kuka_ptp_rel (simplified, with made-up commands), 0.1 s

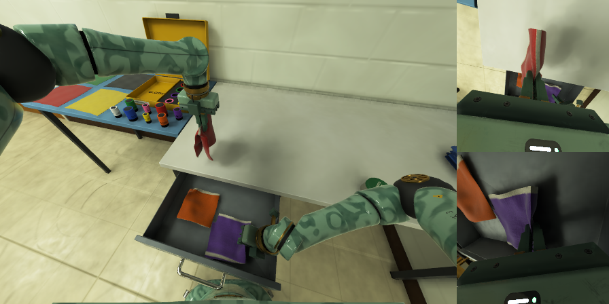R joints 70 36 -119 126 38 -58 145, 287 -48 705, 13 44 -89, -23 -86 -46, 4. L joints 118 13 -116 71 141 -91 62, 586 87 963, 0 0 -100, -26 -97 0, 4. Torso joints 268. Base. Head 0 49. Camera 174 0 1300, 66 0 -75, 0 -100 0

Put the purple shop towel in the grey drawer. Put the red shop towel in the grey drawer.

R: PTP_REL {A1 0.12, A2 -0.27, A3 0.14, A4 -0.06, A5 0.35, A6 -0.16, A7 0.06}
R: GRIP(12.1)
L: GRIP(2.7)
